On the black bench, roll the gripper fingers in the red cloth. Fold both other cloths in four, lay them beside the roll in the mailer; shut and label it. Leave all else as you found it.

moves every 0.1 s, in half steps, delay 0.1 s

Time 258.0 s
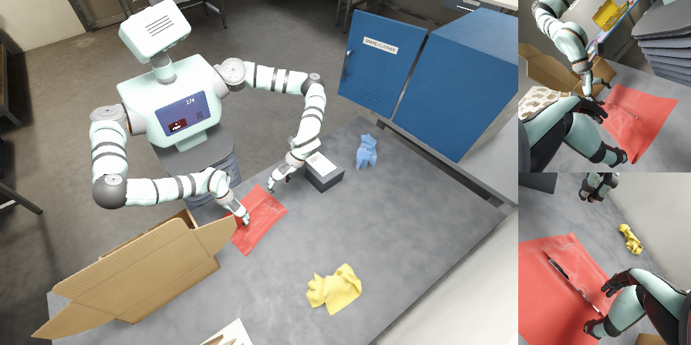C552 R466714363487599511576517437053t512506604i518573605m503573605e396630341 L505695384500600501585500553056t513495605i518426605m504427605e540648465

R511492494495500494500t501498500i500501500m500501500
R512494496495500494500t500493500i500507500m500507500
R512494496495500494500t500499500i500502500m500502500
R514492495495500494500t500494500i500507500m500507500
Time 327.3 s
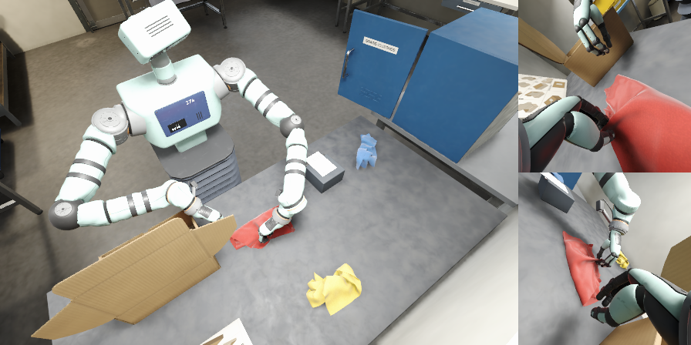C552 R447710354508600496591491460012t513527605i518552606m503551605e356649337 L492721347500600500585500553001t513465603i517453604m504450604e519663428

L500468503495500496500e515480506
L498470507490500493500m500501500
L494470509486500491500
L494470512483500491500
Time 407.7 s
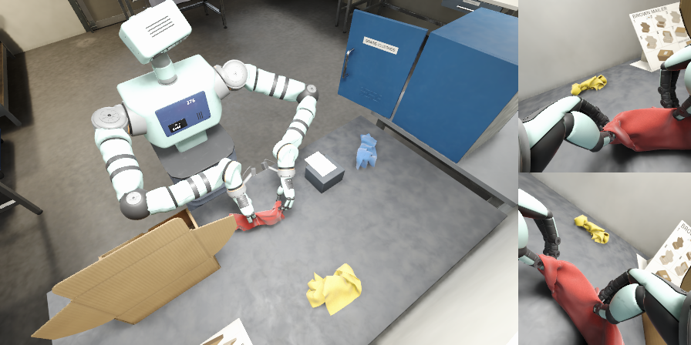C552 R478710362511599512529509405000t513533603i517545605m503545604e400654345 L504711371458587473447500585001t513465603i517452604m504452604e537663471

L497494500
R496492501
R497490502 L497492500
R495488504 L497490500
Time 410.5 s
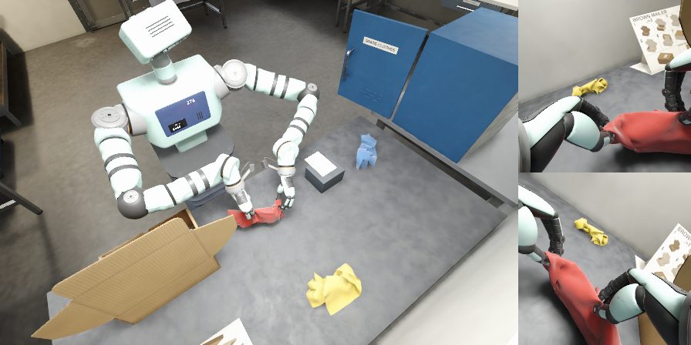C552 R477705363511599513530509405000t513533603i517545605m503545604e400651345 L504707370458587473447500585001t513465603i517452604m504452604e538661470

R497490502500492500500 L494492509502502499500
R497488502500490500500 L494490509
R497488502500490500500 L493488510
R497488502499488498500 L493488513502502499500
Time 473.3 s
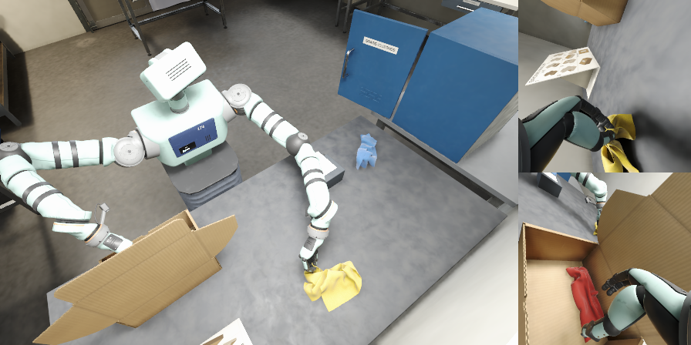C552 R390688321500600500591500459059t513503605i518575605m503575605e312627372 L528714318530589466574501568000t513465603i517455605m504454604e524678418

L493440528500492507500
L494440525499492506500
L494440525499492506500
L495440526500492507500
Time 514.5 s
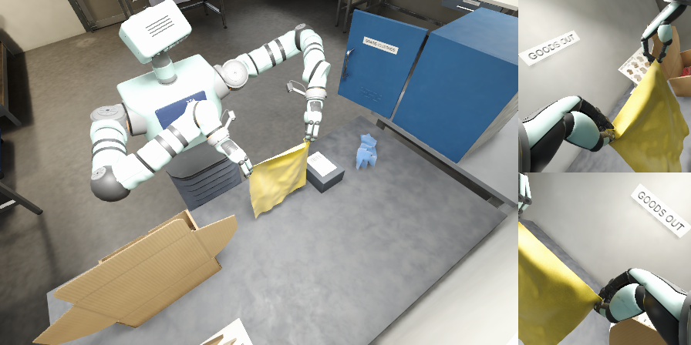C552 R480649365523597491557480421000t513536603i518547604m504545604e398624343 L528648396482595473490526596000t512465603i517455604m504454604e534620504

hold
hold
hold
R495498504
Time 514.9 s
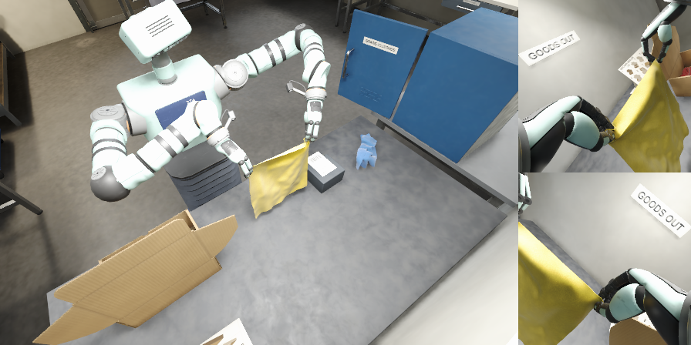C552 R480649365523597491557480421000t513536603i518547604m504545604e398624343 L528648396482595473490526596000t512465603i517455604m504454604e534620504

R493500508 L495500506
R491502512 L493502513500498500500
R489506516 L491504517
R489508519 L489508519
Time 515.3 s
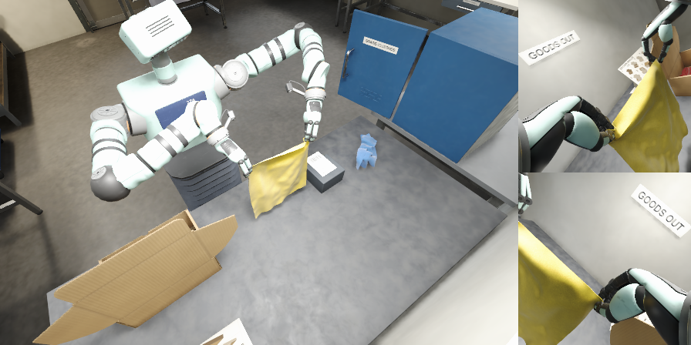C552 R479650367523597491557479421000t513536603i518547604m504545604e398624343 L527649398482594472489526596000t512465603i517455604m504454604e532618506

R490514520501502502500 L489514519
R492518519 L492518519503498500500
R496522511500500503500 L495522514
R500526503 L499526506
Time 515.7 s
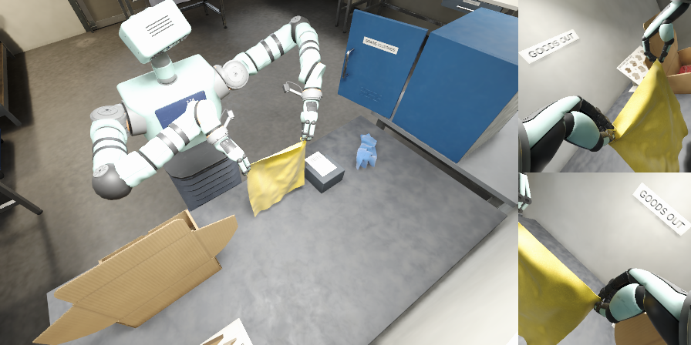C552 R478654371522597491557480420000t513536603i518547604m504545604e400624344 L526653402482595473488525596000t512465603i517455604m504454604e529614509

R505530496 L505528496502500499500
R510530490501500502500 L509528488502498499500
R512524483 L512524483
R513516480500502500500 L513518480
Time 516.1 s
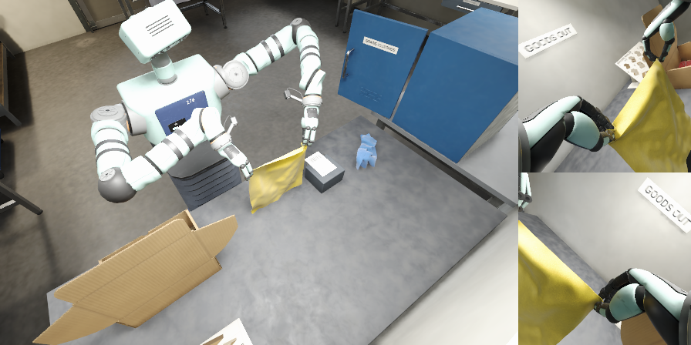C552 R480661370520598492557481420000t513536603i518547604m504545604e401630343 L528660400483595474487524596000t512465603i517455604m504454604e532619507

R513514477 L513514477
R515512473500500500500 L515512473502498499500
R515510473500500500500 L514510472
R514512472 L514510472
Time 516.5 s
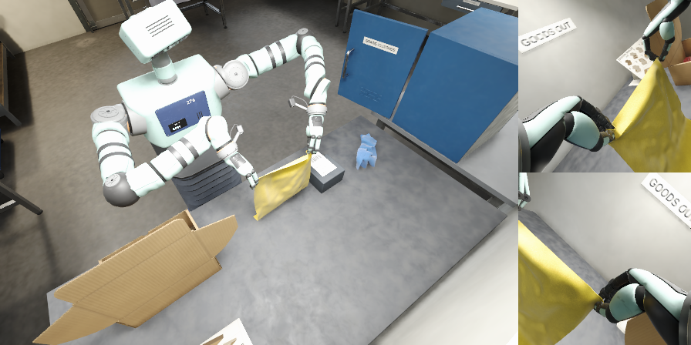C552 R484664364519598492557482420000t513536602i518547604m504545604e401634343 L532664395483595475487523596000t512465603i517455604m504454604e536627501

R513514475500500500500 L515514473499498498500
R512516476 L515516476
R512518476498502501500 L511518479502498499500
R511520479 L510520480
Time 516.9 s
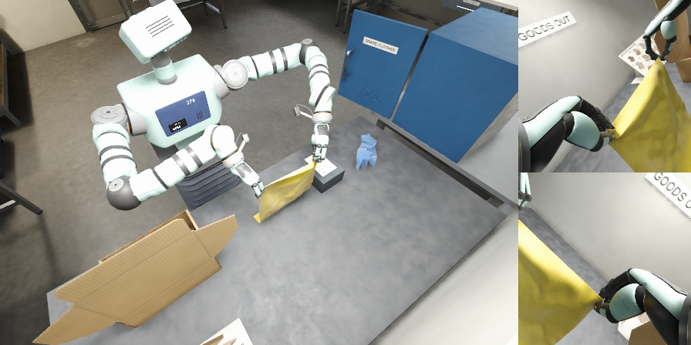C552 R488668358519598492557482420000t514536602i518547604m504545604e401638344 L536668389484595474486523596000t512465603i517455604m504454604e539633495

R510522480500500500500 L511520479
R511522479500500500500 L511520479499498498500
R511522479 L509522478
R510522480500500500500 L510522480502498499500
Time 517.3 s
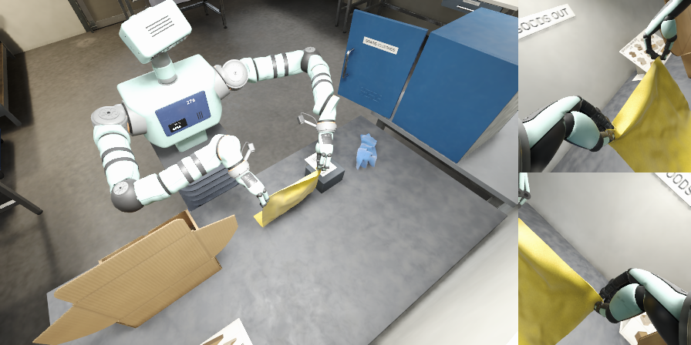C552 R490673354518598492556483419000t514536602i518547604m504545604e402641344 L539673384484595475485523596000t512465603i517455604m504454604e540637491

R510522480501500502500 L510522480502498499500
R509522478 L510520480
R509520478 L510520480499498498500
R511520479500502500500 L511520479
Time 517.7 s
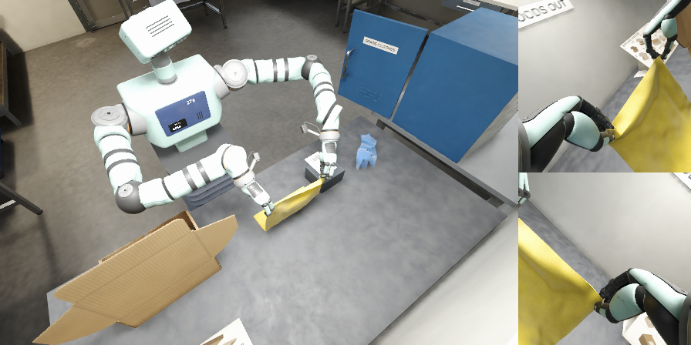C552 R494680348516598492557484419000t514536602i518547604m504545604e403645345 L542679379485596475484522596000t512465603i517455604m504454604e541644485

R511520479 L510520477502498499500
R510520480 L510520477502498499500
R510520480498500501500 L511520479
R510520477 L510520480
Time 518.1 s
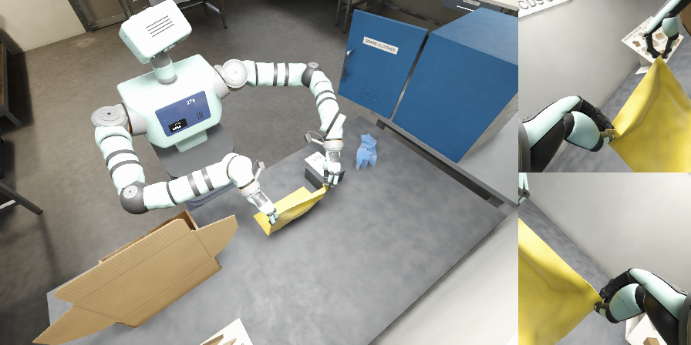C552 R497685343516598492556485419000t514536602i518547604m504545604e404647346 L545685374485596476483522596000t512465603i517455604m504454604e541648479

R511520479 L509520478500498497500
R510520480500500500500 L510520477
R510518480 L510518480500498500500
R508516481500502500500 L509516483500498500500
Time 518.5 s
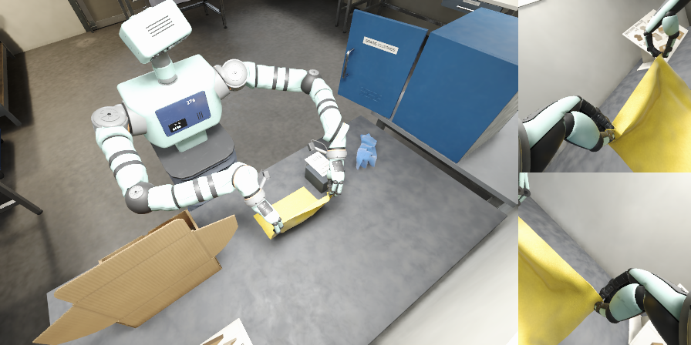C552 R500690338514599492556485419000t514536602i518547604m504545604e406650348 L548690369486596476483521596000t512465603i517455604m504454604e540652474

R506514485 L508514484
R506510488500500500500 L506510488500498497500
R504506492500500500500 L503506490
R501504494 L501502494500498500500
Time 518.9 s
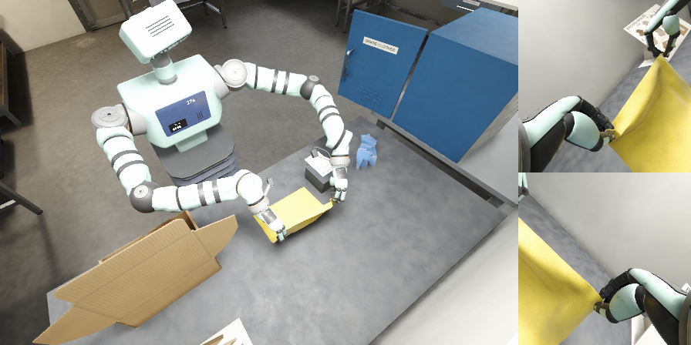C552 R502694335514599492556486418000t514536602i518547604m504545604e408651349 L550694366487596476481521596000t512465603i517455604m504454604e539654470

L499500498
R497498500
hold
hold
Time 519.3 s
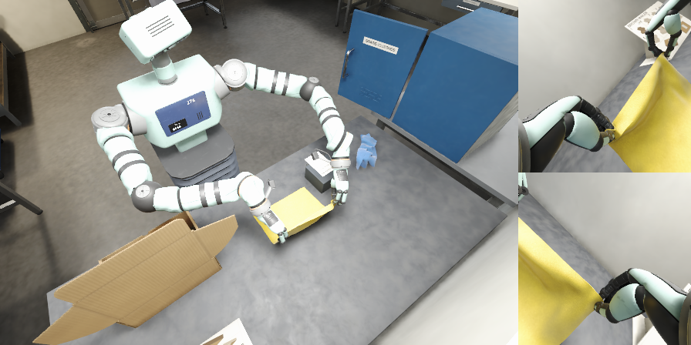C552 R503695334514599492555486418000t514536602i518547604m504545604e408651350 L551694365486596476481521596000t512465603i517455604m504454604e539655470

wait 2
R495496504 L495496504500498497500
R493498508 L493496508
R490498513 L490498513500498497500
R488498517497500500500 L488498514500496497500
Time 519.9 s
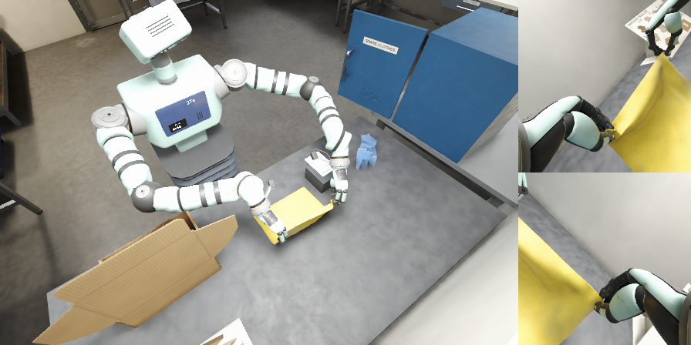C552 R502695335514599492555486418000t514536602i518547604m504545604e408651350 L551694366488596476480521596000t512465603i517455604m504454604e539654471

R486500518 L488498517
R486502521 L486502521502498499500
R484502525 L484504525502496499500
R482504526 L484502525500496497500
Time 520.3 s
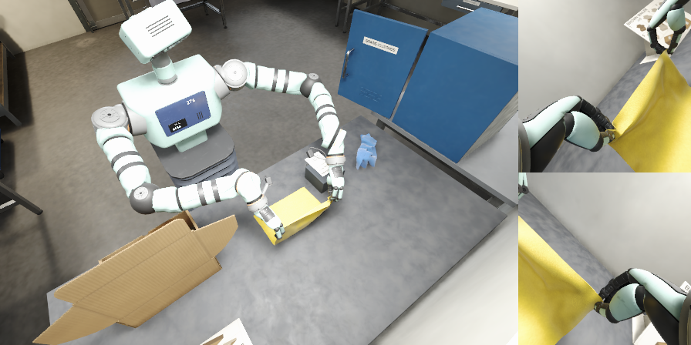C552 R500696339514599491555485418000t514536602i518547604m504545604e406653349 L548695370490597477478521595000t512465603i517455604m504454604e540653476

R481506525 L484504525500498497500
R483506523499500498500 L484504525500498497500
R484506525 L484506525502496499500
R484506525 L485506524502496499500
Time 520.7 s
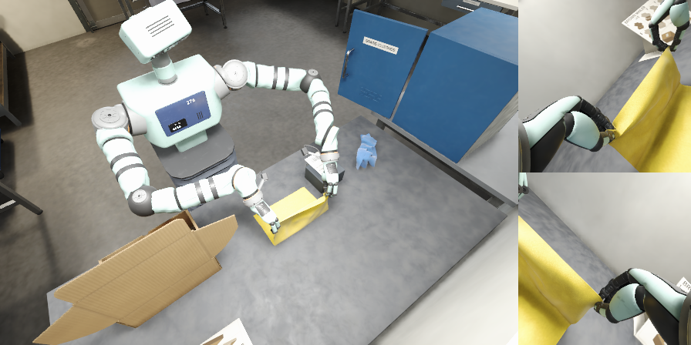C552 R496697345515598490555484418000t514536602i518547604m504545604e404656348 L545697375493597476476521595000t512465603i517455604m504454604e540652482

R484508525e497504500 L484508522502498499500
R484508525 L484508522500498497500
R485510524 L483510523502498496500
R484512525499500498500 L483512523503496498500
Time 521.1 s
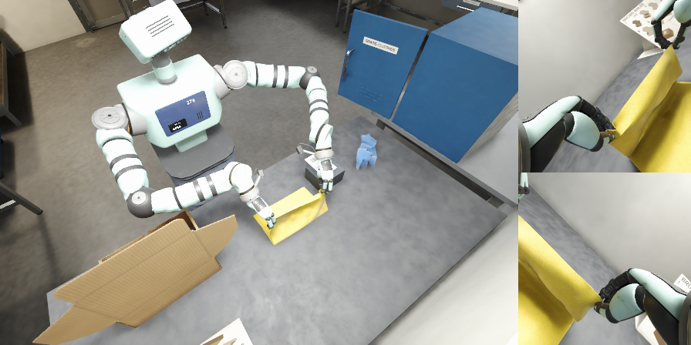C552 R493700350515598490555484418000t514536602i518547604m504545604e403657348 L543699380495597477474521594000t512465603i517455604m504454604e539652486

R483512523 L486512521502496499500
R484512522 L486512521500498497500
R486514521 L484512522500498497500
R484514522 L486514521502496499500
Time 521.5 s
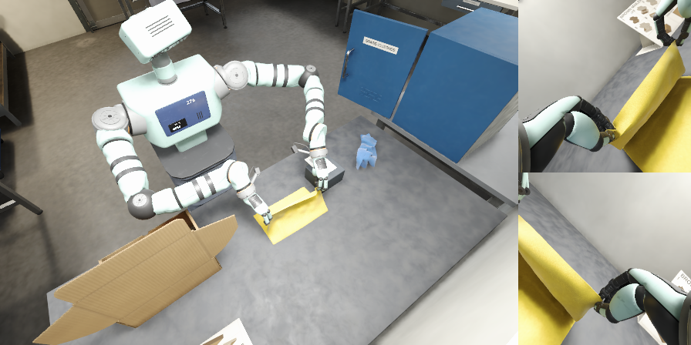C552 R491703354515598489555483418000t514536602i518547604m504545604e402660348 L540702384497597478472521594000t512465603i517455604m504454604e539653489

R484514522497500500500 L485516519502496499500
R486516521 L485514519500498497500
R486516521 L485514519500498497500
R487516520e500508503 L485516519500496497500
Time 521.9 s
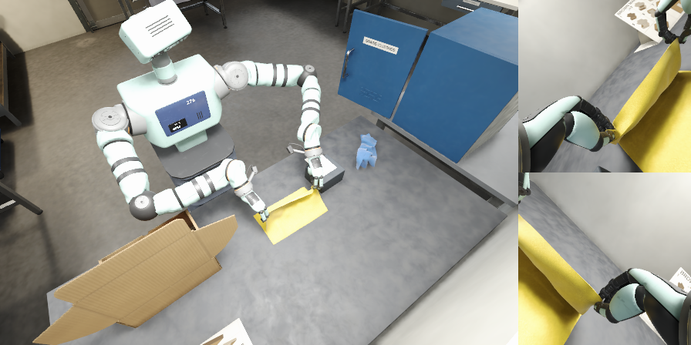C552 R488707360516598488555482419000t514536602i518547604m504545604e401664350 L537707389499598478470521593000t512465603i517455604m504454604e537656494

R487516520 L486518518
R486516518499500498500 L486516518502498499500
R486518518 L488516517500496497500
R486518518 L488518517500496497500
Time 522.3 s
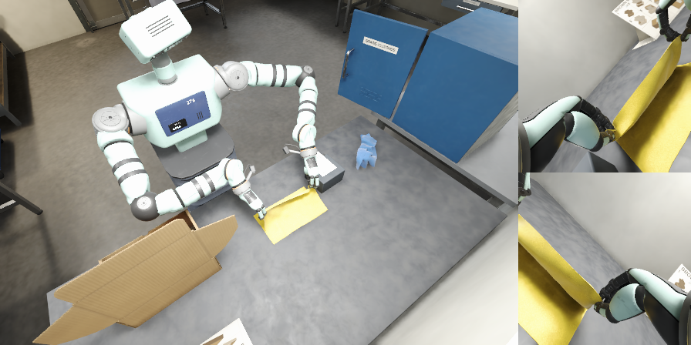C552 R485712364516598488555481419000t514536602i518547604m504545604e400667351 L535711393501598479468521593000t512465603i517455604m504454604e536659497

R488518517 L488518517502498496500
R489516516 L489516516502498496500
R491514512499500498500 L490514513502496499500
R492512509 L490512510502496499500
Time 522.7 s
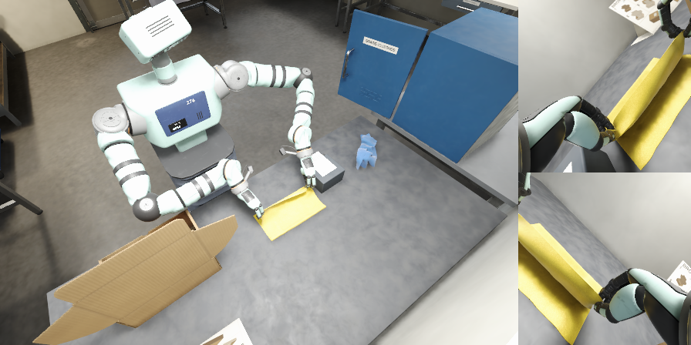C552 R483716367516598488555480419000t514536602i518547604m504545604e400671352 L533716397504598479466521592000t512465603i517455604m504454604e534662499

R493508508 L492508506500498497500
R494504505497500500500 L494504505500498497500
R495500504
R497498502
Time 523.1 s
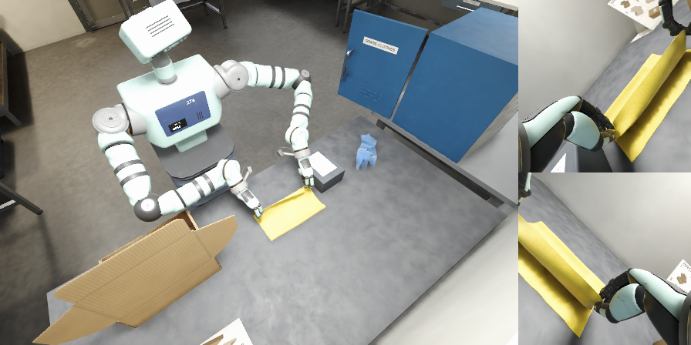C552 R483718368517598486555479419000t514536602i518547604m504545604e400672353 L532718398506598480465521591000t512465603i517455604m504454604e533664500

hold
hold
R496498501 L497498502499498498500
R495498504499500498500 L495498504
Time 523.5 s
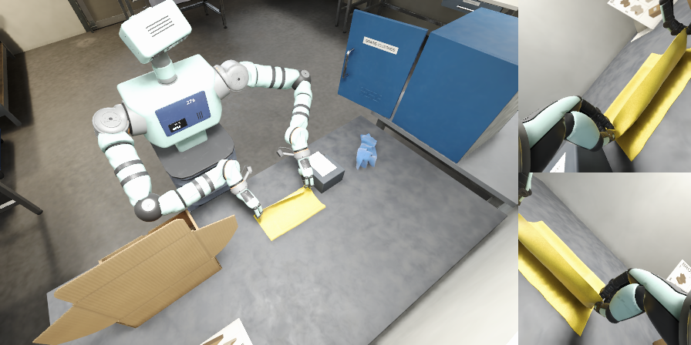C552 R482719369517598486555479419000t514536602i518547604m504545604e399672353 L532718398506598480464521591000t512465603i517455604m504454604e533664500

R495500506 L494500505
R493502508497500500500 L493502508500498500500
R492504509e504500502 L493502508499498498500
R492504509499500498500 L493504508499498498500
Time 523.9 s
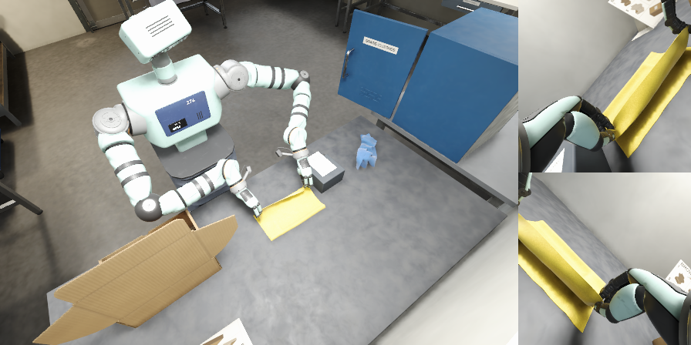C552 R482720370517597485555477419000t514536602i518547604m504545604e400673353 L531719399507598479463522590000t512465603i517455604m504454604e532666501

R492506509498500497500 L492506509499498498500
R492508509 L492508509499498498500
R494508509497500500500 L493508508e497504502
R493508508 L493508508500498500500e497504502
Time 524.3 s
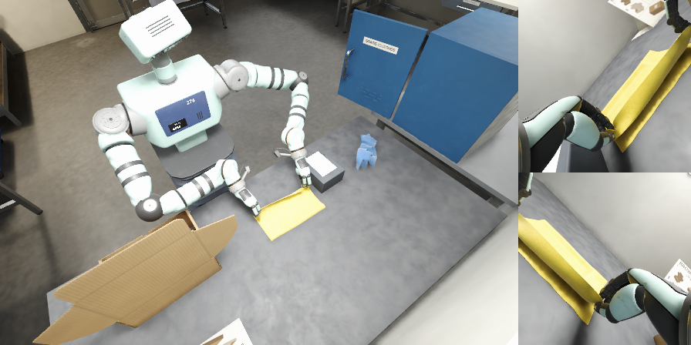C552 R481722372519597483554475420000t514536602i518547604m504545604e399675354 L530721401508597479462523590000t512465603i517455604m504454604e531667503

R493510508497500500500 L495510506499498498500e495510504
R494510505 L495510506499498498500
R495506504499502498500 L495506504
R497504502499502498500 L497504502499498498500
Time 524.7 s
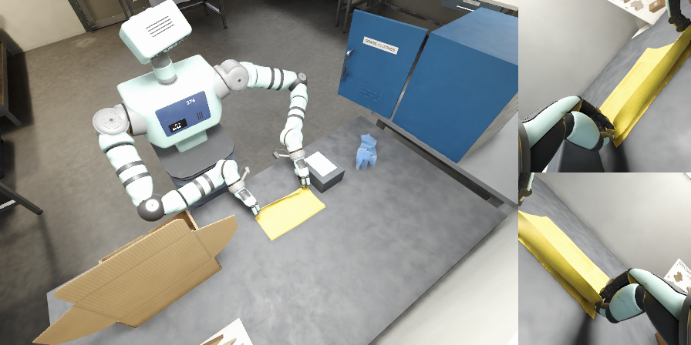C552 R480724373519596481554474420000t514536602i518547604m504545604e399677355 L529724402508597478461524589000t512465603i517455604m504454604e530669504

R497504502497500500500 L497504502
R497502502 L497502502499498498500
R496500501499500498500
R497498500
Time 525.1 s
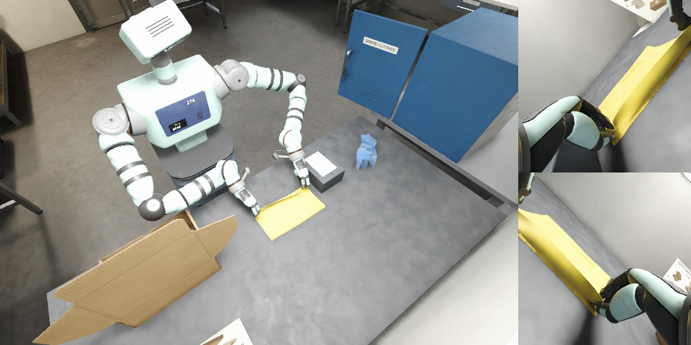C552 R480725373519596480554473420000t514536602i518547604m504545604e399678356 L529725402510597477460525588000t512465603i517455604m504454604e529671504

hold
hold
R499492498 L499492498
R501486494501500502500 L499486496501502502500
R503480490 L501480492
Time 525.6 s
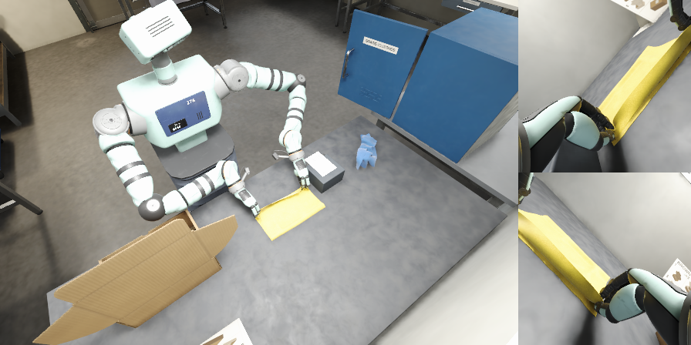C552 R480725372519596480554473420000t514536602i518547604m504545604e399677356 L529724402509597477460524588000t512465603i517455604m504454604e530670504

R504476489503500500500 L504474489
R506470485e504476489 L506470485500502500500
R510466480e507470487 L508466481
R511464479501500502500 L511462479501502502500
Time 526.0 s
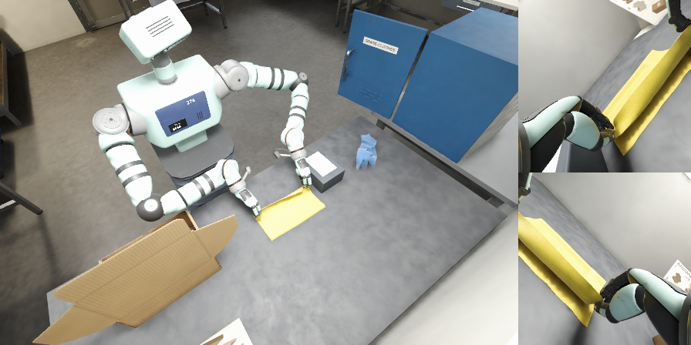C552 R482719369519596481554474420000t514536602i518547604m504545604e400672353 L531719399508597478462524589000t512465603i517455604m504454604e532666501

R512462476 L513462477500502503500
R514464472503500500500 L513462475498502501500
R514464472 L512464473500502500500
R514464472 L514464472500502500500
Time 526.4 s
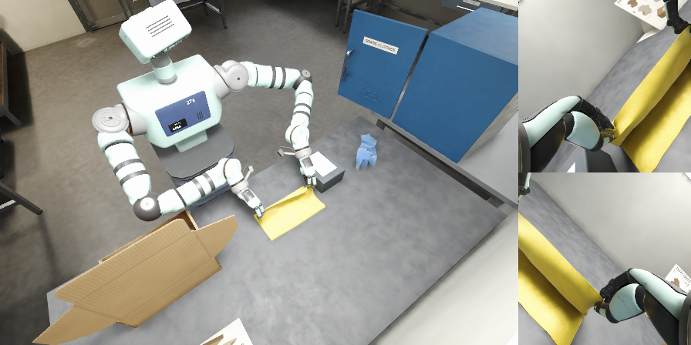C552 R485712364518597483554476419000t514536602i518547604m504545604e401667351 L534712394507597478463523590000t512465603i517455604m504454604e535662496

R515466471502500499500 L515464471500502500500
R516468468503500500500e507468490 L517466469500502500500
R516468468 L516468468498502501500
R517470467 L517470467500502503500
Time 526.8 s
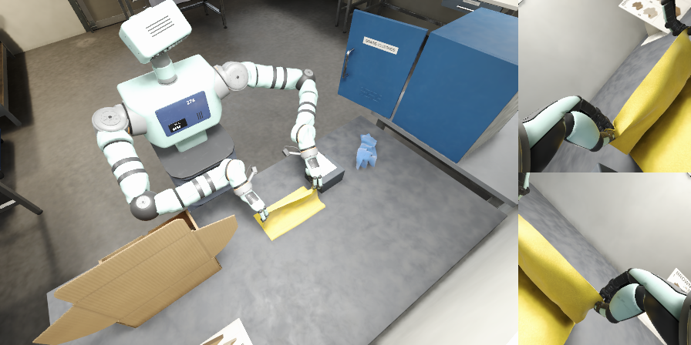C552 R489705357517597485554478419000t514536602i518547604m504545604e402661349 L538705387506597478464523590000t512465603i517455604m504454604e537659490

R518474468503500500500 L517474467
R517476467 L517476467500502500500
R517478467 L519478465
R517480467501498502500 L519480463500502500500
